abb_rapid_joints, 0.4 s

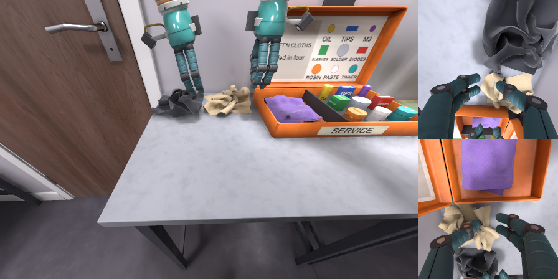R joints 100 38 -98 66 -73 72 43, 568 -123 99, 1 0 -100, -100 -2 -1, 26, tips 0 -22 145, 12 21 146, -12 21 146. L joints 98 33 -95 64 -66 64 46, 557 34 88, -1 -22 -97, 100 3 -1, 26, tips 0 22 144, 12 -21 146, -12 -21 146. Torso joints 485. Base. Head 0 42. Camera 192 0 227, 74 0 -67, 0 -100 0
T_ROB_R: MoveAbsJ [100.2,37.9,-97.9,65.5,-72.7,72.5,42.9], vmax, fine, tool0;
T_ROB_R: g_MoveTo 26.0;
T_ROB_R: Set_thumb [0.0,-22.0,145.4];
T_ROB_R: Set_index [11.5,21.2,146.5];
T_ROB_R: Set_middle [-11.5,20.9,146.5];
T_ROB_L: MoveAbsJ [98.1,33.3,-94.9,64.4,-66.2,64.0,46.4], vmax, fine, tool0;
T_ROB_L: g_MoveTo 25.8;
T_ROB_L: Set_thumb [0.0,21.7,144.4];
T_ROB_L: Set_index [11.5,-21.4,145.8];
T_ROB_L: Set_middle [-11.5,-21.0,146.0];
Set_torso [484.6];
Set_base [0.0,0.0,0.0];
Set_head [0.0,42.0];

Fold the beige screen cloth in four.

T_ROB_R: MoveAbsJ [96.3,32.5,-98.4,58.2,-73.7,70.2,42.0], vmax, fine, tool0;
T_ROB_R: g_MoveTo 15.3;
T_ROB_R: Set_thumb [0.0,-15.0,143.8];
T_ROB_R: Set_index [11.5,15.8,145.4];
T_ROB_R: Set_middle [-11.5,16.0,145.4];
T_ROB_L: MoveAbsJ [94.6,26.9,-94.4,55.0,-65.0,62.0,48.9], vmax, fine, tool0;
T_ROB_L: g_MoveTo 19.8;
T_ROB_L: Set_thumb [0.0,19.4,144.5];
T_ROB_L: Set_index [11.5,-18.4,145.4];
T_ROB_L: Set_middle [-11.5,-18.8,146.1];
Set_base [0.0,-0.1,0.0];
Set_head [-0.1,42.1];
